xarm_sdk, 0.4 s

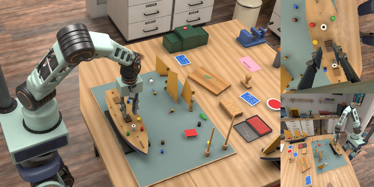R 382 -47 142, 0 0 -100, -100 6 0, 35. Base. Camera -90 -999 1254, 35 64 -69, 89 -46 3
arm.set_servo_cartesian([381.5, -47.3, 141.7, -179.8, -0.2, -93.4])
arm.set_gripper_position(215)
base.move(0.0, 0.0, 0.0)

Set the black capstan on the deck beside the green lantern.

arm.set_servo_cartesian([460.9, -75.7, 146.5, -180.0, -0.2, -94.7])
arm.set_gripper_position(154)
